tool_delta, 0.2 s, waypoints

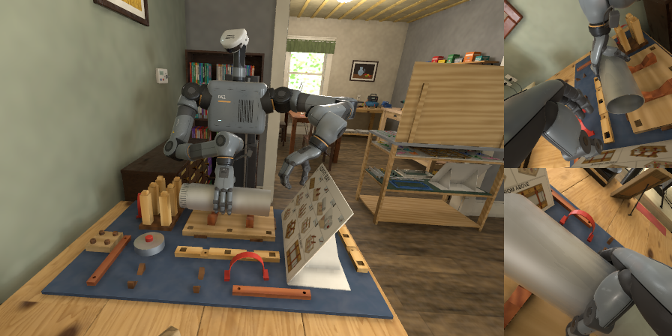R -69 443 845, 1 97 26, -5 26 -96, 96, tips 17 -5 123, 30 111 119, 6 105 125, -18 107 120. L 160 327 780, -1 100 -1, 97 1 26, 45, tips 17 -16 124, 26 -77 125, 6 -77 125, -15 -77 121. Base. Camera 1322, 2 34 94, 100 -5 0

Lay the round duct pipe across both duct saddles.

R511429544509500500486t499519501i499484505m500488501r500493502 L500499500500500501499t501501500i500500500m500499500r500500500 B500500500
